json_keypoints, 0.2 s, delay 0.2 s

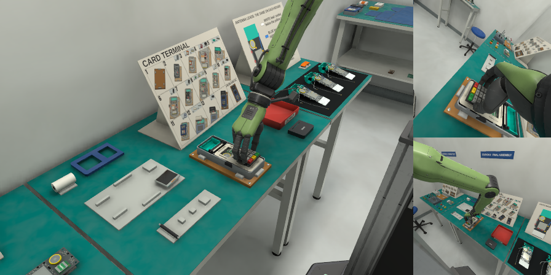R 165 -453 882, 2 1 -100, 100 3 2, 46, tips 16 17 124, 24 77 125, 7 77 125, -10 43 56. Base. Camera 804 -78 1443, -63 -52 -57, -64 77 0
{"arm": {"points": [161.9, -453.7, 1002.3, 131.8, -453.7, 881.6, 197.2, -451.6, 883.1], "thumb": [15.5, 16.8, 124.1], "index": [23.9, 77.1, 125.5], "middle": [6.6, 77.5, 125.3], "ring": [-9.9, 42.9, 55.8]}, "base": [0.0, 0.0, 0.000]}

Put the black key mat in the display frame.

{"arm": {"points": [163.3, -454.3, 994.6, 140.5, -454.0, 874.1, 191.2, -452.4, 875.2], "thumb": [16.6, 28.7, 122.3], "index": [22.8, 71.5, 125.1], "middle": [6.3, 71.4, 124.0], "ring": [-9.9, 43.0, 55.7]}}
